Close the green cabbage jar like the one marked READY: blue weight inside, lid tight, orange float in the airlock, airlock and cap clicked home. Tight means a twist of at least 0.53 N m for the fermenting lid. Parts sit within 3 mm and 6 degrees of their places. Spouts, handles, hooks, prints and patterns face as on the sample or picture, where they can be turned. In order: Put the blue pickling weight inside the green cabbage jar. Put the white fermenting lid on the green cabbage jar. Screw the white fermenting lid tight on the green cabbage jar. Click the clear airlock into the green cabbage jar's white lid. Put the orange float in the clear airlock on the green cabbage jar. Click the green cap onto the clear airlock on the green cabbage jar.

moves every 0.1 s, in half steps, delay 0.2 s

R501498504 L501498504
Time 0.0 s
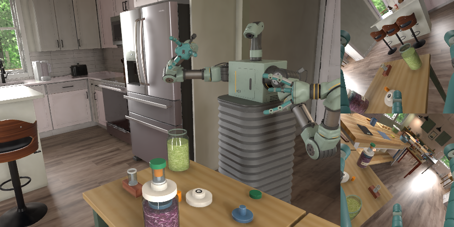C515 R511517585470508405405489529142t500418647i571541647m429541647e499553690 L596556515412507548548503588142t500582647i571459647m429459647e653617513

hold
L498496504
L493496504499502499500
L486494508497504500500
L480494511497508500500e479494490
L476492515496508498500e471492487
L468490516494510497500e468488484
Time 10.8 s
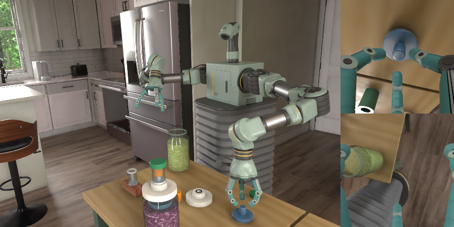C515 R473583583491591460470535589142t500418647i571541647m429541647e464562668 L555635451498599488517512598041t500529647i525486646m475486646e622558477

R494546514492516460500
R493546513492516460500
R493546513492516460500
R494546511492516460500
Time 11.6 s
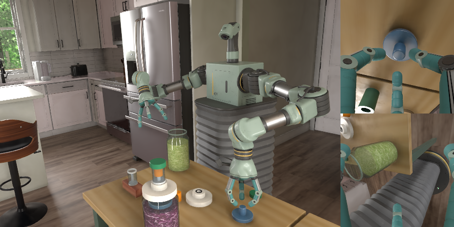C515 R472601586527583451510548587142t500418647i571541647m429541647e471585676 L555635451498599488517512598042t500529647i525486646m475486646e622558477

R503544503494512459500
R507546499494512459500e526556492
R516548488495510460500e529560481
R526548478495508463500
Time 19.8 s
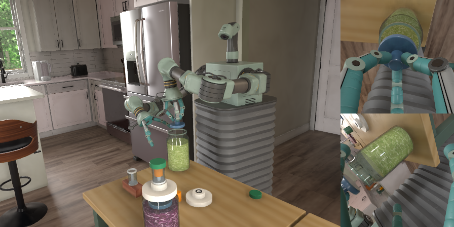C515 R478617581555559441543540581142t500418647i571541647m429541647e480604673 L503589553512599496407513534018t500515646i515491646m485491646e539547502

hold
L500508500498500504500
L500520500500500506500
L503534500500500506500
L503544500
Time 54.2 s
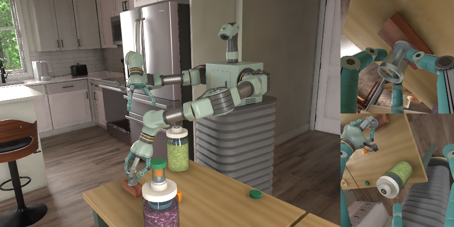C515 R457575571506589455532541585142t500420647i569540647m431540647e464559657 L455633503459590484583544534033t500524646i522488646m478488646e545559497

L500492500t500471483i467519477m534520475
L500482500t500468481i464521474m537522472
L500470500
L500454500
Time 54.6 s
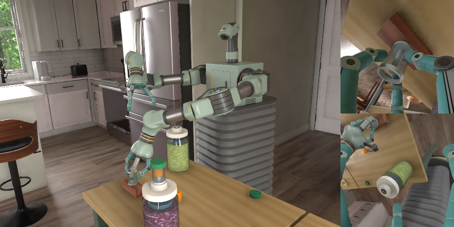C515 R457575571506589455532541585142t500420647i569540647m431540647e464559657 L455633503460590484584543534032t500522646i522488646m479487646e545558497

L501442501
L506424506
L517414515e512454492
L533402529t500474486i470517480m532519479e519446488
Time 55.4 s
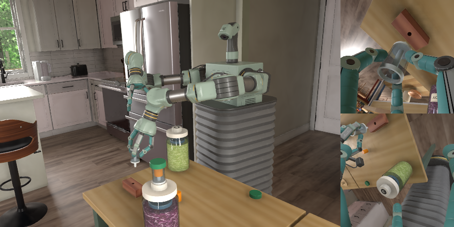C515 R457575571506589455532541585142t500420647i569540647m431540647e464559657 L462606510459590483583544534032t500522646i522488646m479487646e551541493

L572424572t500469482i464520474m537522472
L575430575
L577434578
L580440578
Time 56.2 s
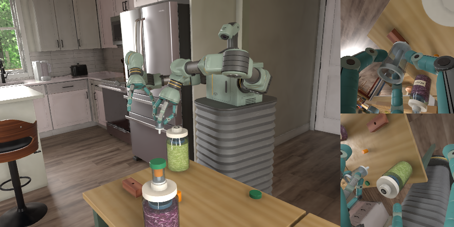C515 R457575571506589455532541585142t500420647i569540647m431540647e464559657 L490583537459589483583545534031t500522646i521488646m479487646e559521494

L572484575
L552498555
R503498500 L535508533
L515508516
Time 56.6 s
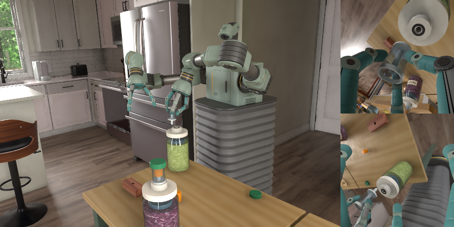C515 R457575571506589455532541585142t500420647i569540647m431540647e464559657 L502579551459590483583545534031t500522646i521488646m479487646e556515498

hold
hold
L503498500
hold
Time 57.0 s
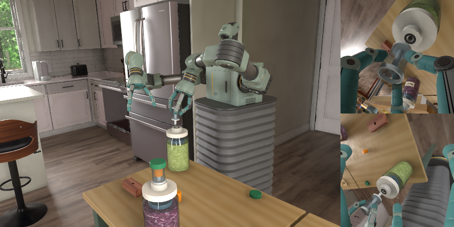C515 R457575571506589455532541585142t500420647i569540647m431540647e464559657 L504581553459590484583544534031t500522646i521488646m479487646e555515499

hold
hold
hold
L503500500
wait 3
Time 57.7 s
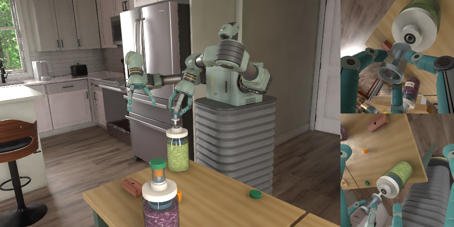C515 R457575571506589455532541585142t500420647i569540647m431540647e464559657 L504581553459590484583544534031t500522646i521488646m479487646e555515499

L501502501502500496500
L501506501503500492500
L503516503503500489500
L503522503502500490500
L503528503
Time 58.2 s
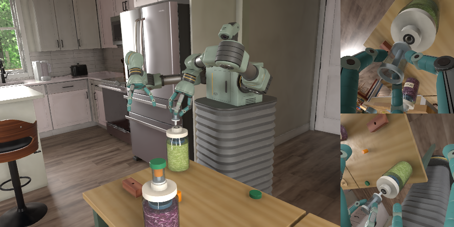C515 R458575571506589455532541585142t500420647i569540647m431540647e464559657 L504582553462591485585541534031t500522646i521488646m479487646e554517499

L503528500
L503526500
L503522500
L504520502
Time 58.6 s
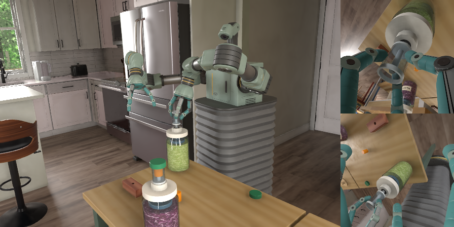C515 R457575571506589455532541585142t500420647i569540647m431540647e464559657 L504587553465593485586538534031t500522646i521488646m479487646e552520499

L504520502
L506520503e492526494
L504524502e492528494
L504522502t500472483i464522473
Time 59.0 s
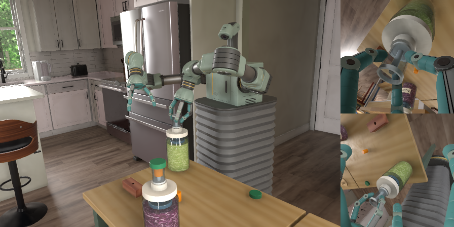C515 R458574571506589455532541585142t500420647i569540647m431540647e464559657 L504590553465592485586538534031t500521646i521487645m479487646e551522499

Lt500471483i465522474
L503520500
L503520500502500496500
hold
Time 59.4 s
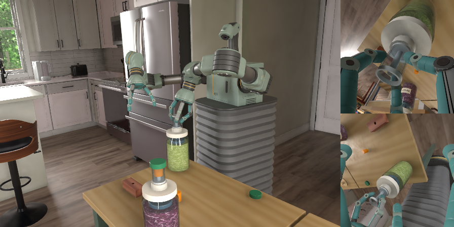C515 R458575571506589455532541585142t500420647i569540647m431540647e464559657 L505591553464592485585539534031t500519645i521485645m479485646e551523498

L503518500
L501510499
L500502497
L499494499
L499488499
L499488499
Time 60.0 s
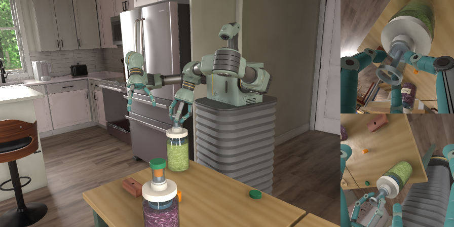C515 R457575571506589455532541585142t500420647i569540647m431540647e464559657 L505590553465593485586538534031t500520645i521486645m479486646e551522498

hold
Lt500469481m537521473
hold
hold
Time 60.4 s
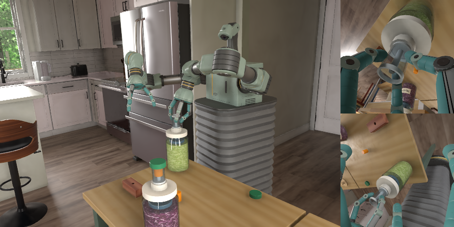C515 R457575571506589455532541585142t500420647i569540647m431540647e464559657 L504590553466593485586537535031t500521646i522487645m479487646e552522498

L504496502
L504496502500500500500
hold
hold
L503498500
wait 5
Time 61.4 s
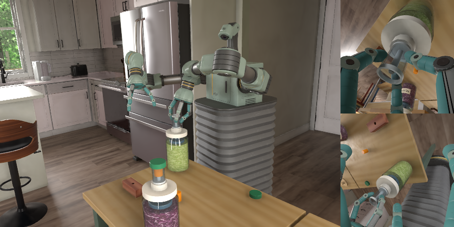C515 R457575571506589455532541585142t500420647i569540647m431540647e464559657 L504590553466593486586537535031t500521646i522487645m479487646e552522498

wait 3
R503496500 Lt500482491i478512489m522513488
R503494500 Lt500498499i497501499m502502499
Lt500501500i501500500m499500500
Lt500502500i502499500m498499500
Lt500503500i502499500m498499500
L501496501t500508500i505497500m495497500
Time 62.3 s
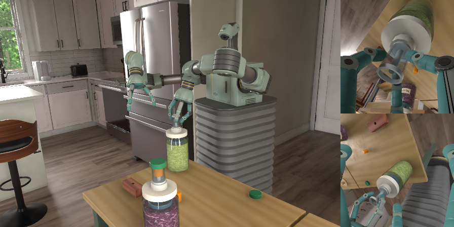C515 R457574571506589455532541585142t500420647i569540647m431540647e464558657 L504590553466593485586537535037t500524646i524486646m477485646e552522498

L503482503t500513500i511494500m490495500
L503464503i508496500m492496500
L503450503i504498500m495498500
L504444502
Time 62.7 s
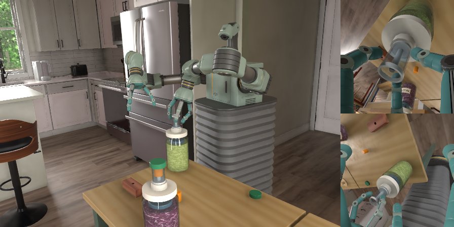C515 R457574571506589455532541585142t500420647i569540647m431540647e464558657 L504588553466593485586537535057t500536646i532481646m469481646e552521498

L504446496
L507456487499500501500
L515474464498498504500
L523492437498496507500
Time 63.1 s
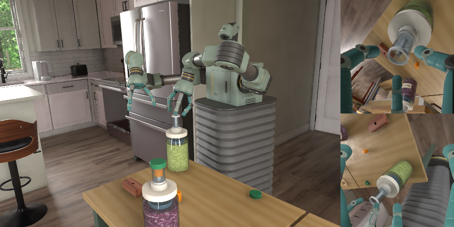C515 R458574571506589455532541585142t500420647i569540647m431540647e464558657 L505579552466593485586537535060t500538646i533481646m467481646e556515499

L525512407497490511500
L525526390495486515500t500496500i497502500m503502500
L521540383497484517500m504503500
L515548386498484516500t500496500i497502500
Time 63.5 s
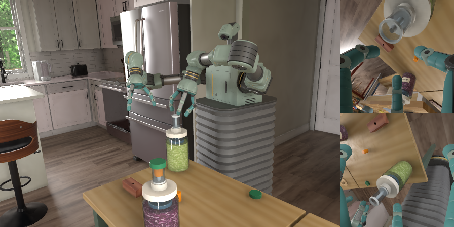C515 R457574571506589455532541585142t500420647i569540647m431540647e464558657 L508580537461590482582543538058t500537646i532481646m468481646e569518489

L505556390501482510500t500496500i497502500m504502500
L500564392504482504500i497502500
L493570397507484499500i497502500m502501500
L488574401510484493500t500494499i493504499m508505498
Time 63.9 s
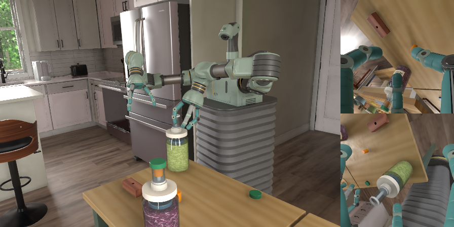C515 R458574571506589455532541585142t500420647i569540647m431540647e464558657 L509590516457587478574548547048t500531646i529484646m473484646e584530480

L485578406514484486500t500500501i499501500m501501500
L482582412519482479500t500495498i494503498m506504498
L479586420520482472500t500502500i502499501m497498501
L476586429521484469500
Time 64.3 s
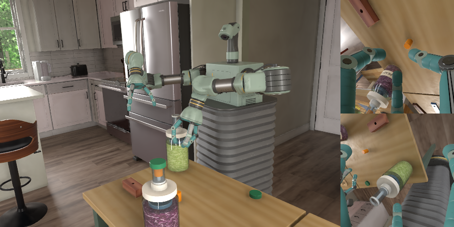C515 R458574571506589455532541585142t500420647i569540647m431540647e464558657 L507603500464591481572540556040t500529646i525486646m476486646e589538477

R501498504 L476584440522486468500
L479584449521486467500t500502501
L480586458518486469500
L484586468513488473500
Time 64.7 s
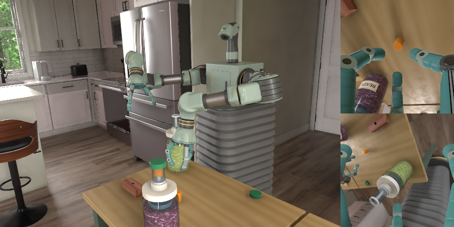C515 R458574571506589455532541585142t500420647i569540647m431540647e464558657 L503621486487599493571514569044t500530646i526485646m474485646e579546479

L489570480509492483500
L496548490
L501524499
hold
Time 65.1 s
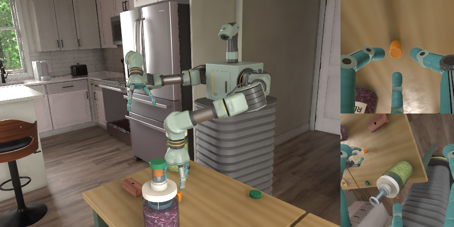C515 R457574571506589455532541585142t500420647i569540647m431540647e464558657 L501635481500600500568500573045t500531647i526485646m474485646e569553482

hold
L500496503500500500500
hold
L500496503
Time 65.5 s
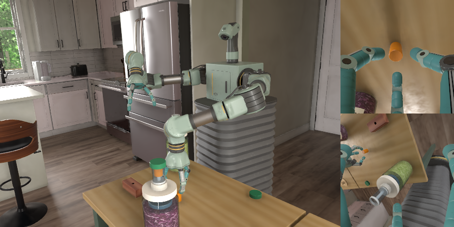C515 R458574571506589455532541585142t500420647i569540647m431540647e464558657 L501637481500600500568500573045t500531647i526485646m474485646e569554482

L501498501
L499508501
L499520501t500495500i497502500m503502500
L497526503i496502500m504502500
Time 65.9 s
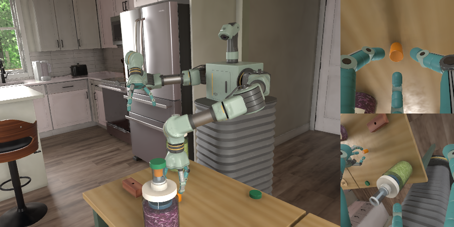C515 R458574571506589455532541585142t500420647i569540647m431540647e464558657 L501637481500600500568500573045t500531647i526485646m474485646e568554482

L500526503t500495500i496502500m504502500
L501516504t500495500i496502500m504502500
Lt500495500i496502500m504502500
Lt500495500i496502500m504502500
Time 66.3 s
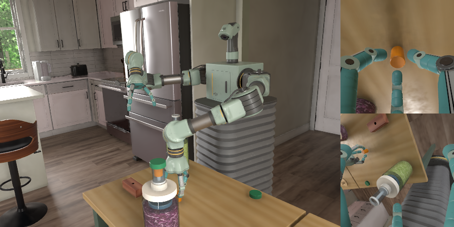C515 R458574571506589455532541585142t500420647i569540647m431540647e464558657 L501642481500600500568500573034t500524647i522487647m478487646e567557483

Lt500495500i496502500m504503500
Lt500495500i496502500m504503500
Lt500495500i496503500m504503500
Lt500499500i496503500m500501500
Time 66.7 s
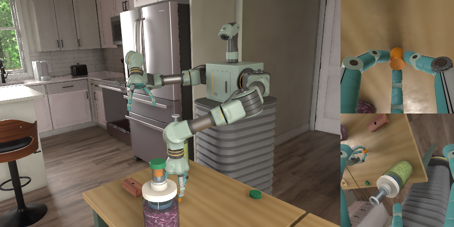C515 R458574571506589455532541585142t500420647i569540647m431540647e464558657 L501642481500600500568500573023t500518647i517490647m483490647e567558483

Lt500498499i498501499m502502499
L501498501t500494497i494503497m507504497
Lt500492497i493504496m509505496
Lt500493497
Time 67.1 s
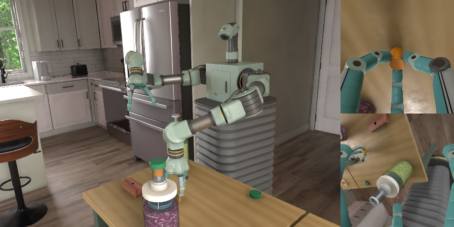C515 R458574571506589455532541585142t500420647i569540647m431540647e464558657 L501642481500600500568500573021t500517647i516491647m483490647e567558483

hold
hold
L501496504
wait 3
L501482501
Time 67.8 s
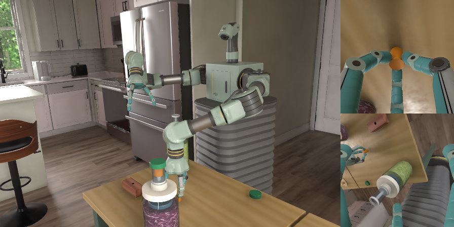C515 R458574571506589455532541585142t500420647i569540647m431540647e464558657 L501642482500600500568500573020t500517647i516491646m484490647e567558483

L501464504
L501430507
L502404514
L504382524
L505376534
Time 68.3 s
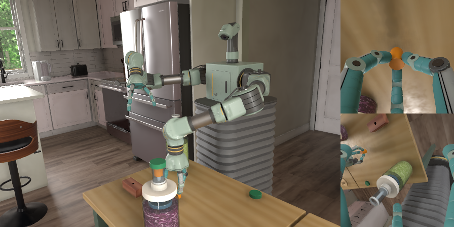C515 R458574571506589455532541585142t500420647i569540647m431540647e464558657 L500635482500600500568500573020t500517647i516491646m484490647e568552482

L505374545
L506378555i492504496m508506496
L505382567
L505388575
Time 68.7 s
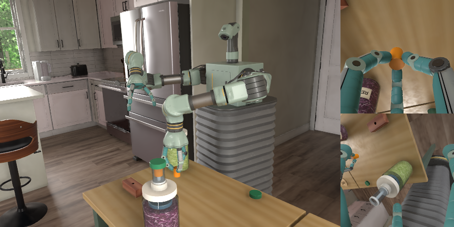C515 R458574571506589455532541585142t500420647i569540647m431540647e464558657 L501613488500600500568500573020t500517647i516491646m484490647e571539482

L505394584i494504497
L505400589
L506408596
L506414605
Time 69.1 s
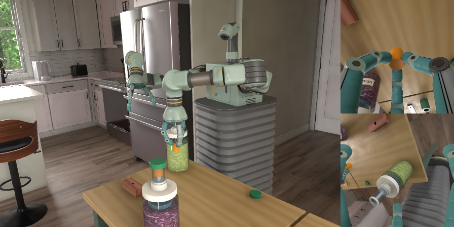C515 R458574571506589455532541585142t500420647i569540647m431540647e464558657 L501595499500600500568500573020t500517647i515491646m484490647e571530484

L506424610
L506434616
L504446620
L505458625
